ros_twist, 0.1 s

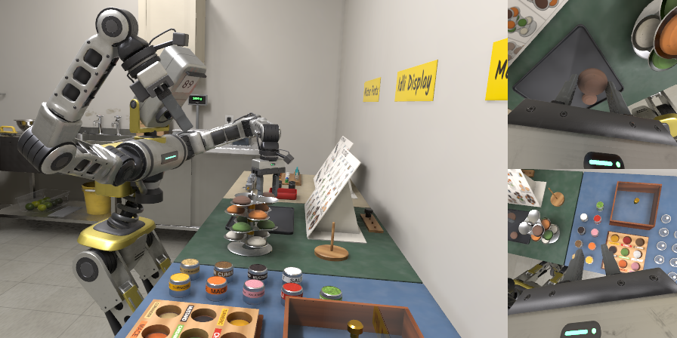R 369 -455 392, 50 29 -82, 50 -86 0, 32. L 422 110 129, 0 0 -100, -66 -75 0, 51. Base. Camera 688 -1154 441, -24 96 -17, 97 25 4

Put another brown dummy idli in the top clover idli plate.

right_twist: {linear: {x: 0.000, y: 0.000, z: 0.000}, angular: {x: 0.00, y: 0.00, z: 0.00}}
right_gripper: {position: 0.032}
left_twist: {linear: {x: -0.052, y: -0.208, z: 0.098}, angular: {x: 0.03, y: -0.01, z: -0.27}}
left_gripper: {position: 0.046}
cmd_vel: {linear: {x: 0.000, y: 0.000}, angular: {z: 0.00}}
